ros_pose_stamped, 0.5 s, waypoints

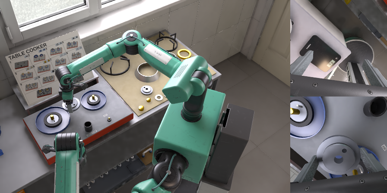R 690 -97 162, -1 -1 -100, -45 89 -1, 91. L 406 311 322, 0 0 -100, 0 -100 0, 110. Base. Camera -18 764 1428, 22 -63 -75, -93 -36 3
right_pose: {position: {x: 0.6901, y: -0.0971, z: 0.1624}, orientation: {x: 0.234, y: -0.972, z: 0.004, w: 0.004}}
right_gripper: {position: 0.0905}
left_pose: {position: {x: 0.4063, y: 0.3114, z: 0.3218}, orientation: {x: -1.000, y: 0.000, z: 0.001, w: 0.001}}
left_gripper: {position: 0.1100}
base: {forward: 0.0000, left: 0.0000, turn_left: 0.000}

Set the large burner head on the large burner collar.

right_pose: {position: {x: 0.7613, y: -0.0208, z: 0.1503}, orientation: {x: 0.087, y: -0.996, z: 0.001, w: -0.004}}
right_gripper: {position: 0.0806}
left_pose: {position: {x: 0.4062, y: 0.3116, z: 0.3216}, orientation: {x: -1.000, y: 0.000, z: 0.001, w: 0.000}}
